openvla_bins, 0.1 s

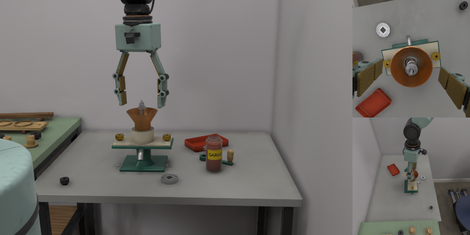R -110 -53 1258, 2 96 27, -93 -7 35, 123. Base. Camera 512, -1 -96 -27

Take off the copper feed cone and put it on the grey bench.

128 134 130 128 128 128 179 128 128 128
